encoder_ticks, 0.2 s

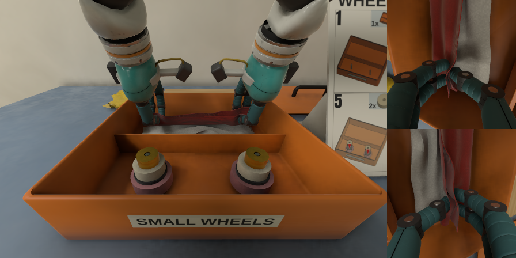R joints 88 52 -85 115 57 -74 89, 490 -112 49, 45 0 -89, 89 0 45, 0, tips 0 -6 146, 12 7 148, -12 8 147. L joints 124 38 -127 112 -112 42 -69, 489 86 50, 45 0 -89, -89 -1 -45, 0, tips 0 5 147, 12 -11 148, -12 -10 148. Torso joints 482. Base. Head 0 32. Camera 198 0 199, 85 0 -53, 0 -100 0
3048,2639,1085,3352,2701,1205,3057,0,0,-6,146,12,7,148,-12,8,147,3454,2478,598,3325,769,2530,1261,0,0,5,147,12,-11,148,-12,-10,148,482,0,0,2048,2047,2413

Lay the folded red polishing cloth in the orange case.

3048,2639,1085,3351,2702,1205,3056,0,0,4,140,12,0,143,-12,1,143,3454,2479,598,3326,768,2530,1262,0,0,-5,140,12,0,143,-12,-1,143,482,0,0,2048,2049,2413
